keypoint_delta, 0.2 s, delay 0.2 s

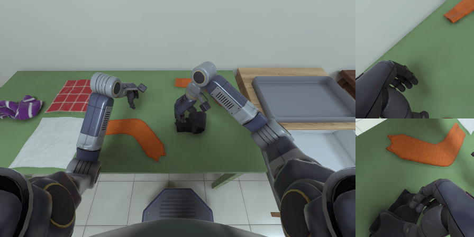R 50 527 354, 33 94 5, -93 33 -13, 28, tips 15 25 124, 21 68 126, 4 69 125, -13 69 121, -28 71 109. L -208 508 439, 0 100 -1, 0 -1 -100, 53, tips 15 -13 125, 21 -81 126, 4 -81 125, -13 -81 122, -27 -83 109. Base. Head 0 56. Camera 1411, 0 83 56, 100 0 0

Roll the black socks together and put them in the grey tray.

R543481505452524493439503491t500500500i500500500m500500500r500500500l500500500 L500500500500500496500500505t500500500i500500500m500500500r500500500l500500500 B500500500
